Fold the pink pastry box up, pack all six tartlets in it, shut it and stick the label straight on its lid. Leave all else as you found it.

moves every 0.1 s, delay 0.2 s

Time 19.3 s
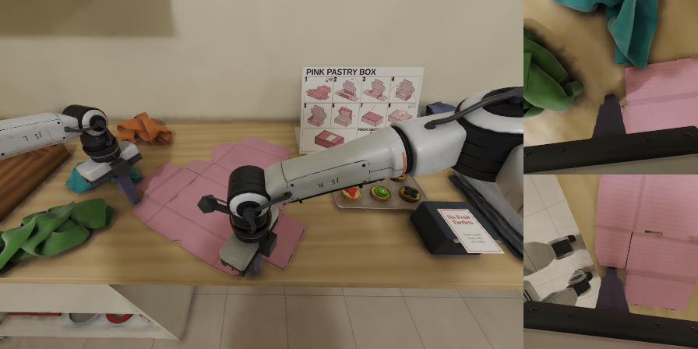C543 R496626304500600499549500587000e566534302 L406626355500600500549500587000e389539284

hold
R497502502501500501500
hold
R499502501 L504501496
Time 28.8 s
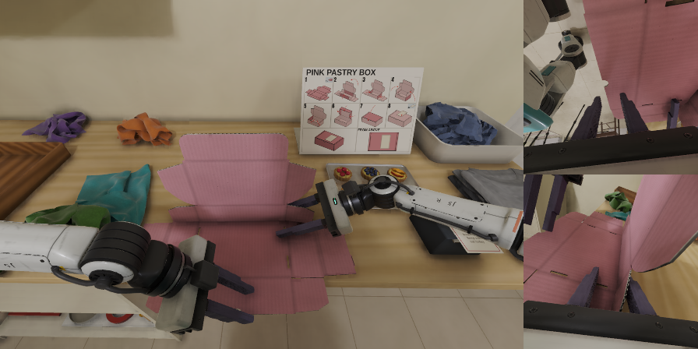C543 R510622333412547500492485599050e613564277 L497621281551586500500501600039e393549287

L508512490500500513472
L504519500499500507500
L501522507
L499516511
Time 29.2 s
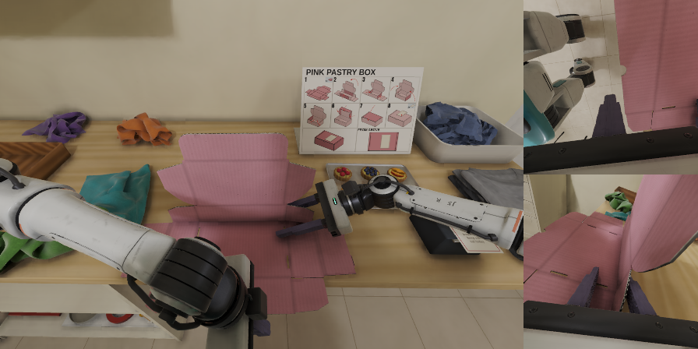C543 R510622333412547500492485599050e612564277 L503624274527596500499500600000e414553298

L499508510
L500503509
L500499507
L500492504500500498500
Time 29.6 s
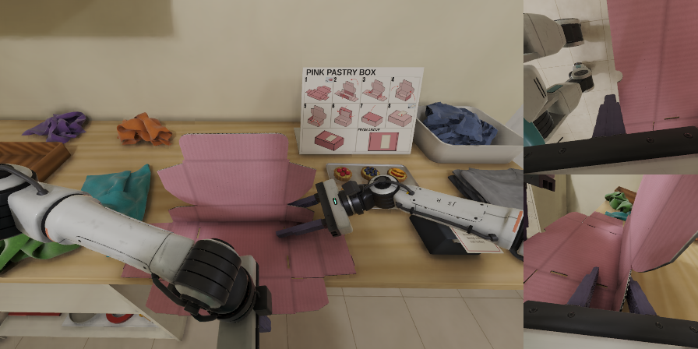C543 R510622333412547500492485599050e613564277 L503630278526597500499500600000e413555297

L500486504500500497500
L500478508501500495500
L500472515501500494500
L500469526501500492500
